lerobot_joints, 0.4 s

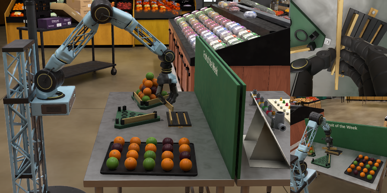R joints 15 35 25 100 -18 48 4, 739 44 115, 2 2 -100, 97 23 2, 3, tips 0 -15 175, 30 11 178, 0 11 178, -30 11 178. Torso joints 486. Base. Camera 487 -2325 845, 5 96 -28, 100 -5 -1
{"j1.pos": 15.3, "j2.pos": 35.2, "j3.pos": 25.3, "j4.pos": 99.8, "j5.pos": -18.3, "j6.pos": 47.9, "j7.pos": 4.4, "grip.pos": 2, "thumb_x.pos": 0.0, "thumb_y.pos": -15.5, "thumb_z.pos": 175.2, "index_x.pos": 30.3, "index_y.pos": 10.5, "index_z.pos": 178.1, "middle_x.pos": 0.0, "middle_y.pos": 10.7, "middle_z.pos": 177.9, "ring_x.pos": -30.3, "ring_y.pos": 10.9, "ring_z.pos": 177.8, "t1.pos": 486.2, "forward.pos": 0.0, "left.pos": 0.0, "turn_left.pos": 0.0}

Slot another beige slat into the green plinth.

{"j1.pos": 19.5, "j2.pos": 31.0, "j3.pos": 31.3, "j4.pos": 109.4, "j5.pos": -19.3, "j6.pos": 43.8, "j7.pos": -9.9, "grip.pos": 0, "thumb_x.pos": 0.0, "thumb_y.pos": -2.7, "thumb_z.pos": 170.0, "index_x.pos": 30.3, "index_y.pos": 2.8, "index_z.pos": 175.2, "middle_x.pos": 0.0, "middle_y.pos": 4.1, "middle_z.pos": 175.5, "ring_x.pos": -30.3, "ring_y.pos": 4.2, "ring_z.pos": 175.4, "t1.pos": 486.3, "forward.pos": -0.1, "left.pos": 0.0, "turn_left.pos": 0.0}
